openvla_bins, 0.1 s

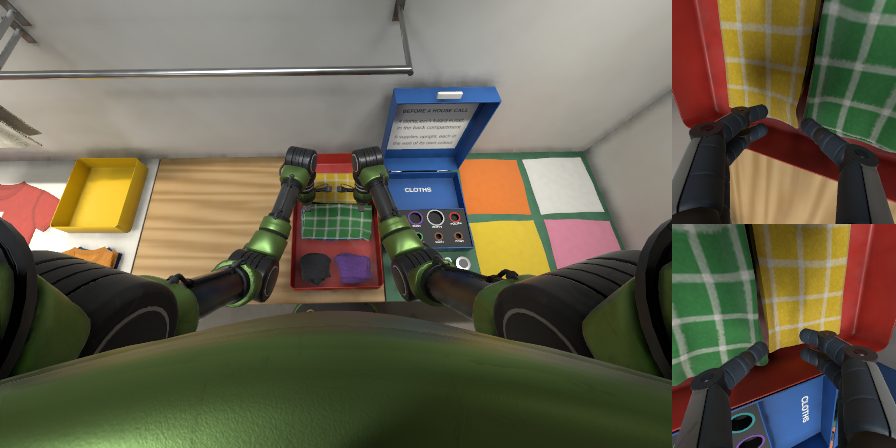R 87 -103 971, 0 2 100, 0 -100 2, 35, tips 0 -27 146, 12 25 147, -12 25 147. L -98 -104 971, -1 2 100, 1 100 -2, 36, tips 0 27 145, 12 -26 147, -12 -26 146. Base. Head 0 69. Camera 944, 0 -36 -93

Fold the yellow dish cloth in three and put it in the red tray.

128 129 118 132 128 128 101 128 127 128 128 128 128 128 128 128 128 129 119 132 128 128 102 128 129 128 128 127 128 128 127 128 128 128 128 128 128
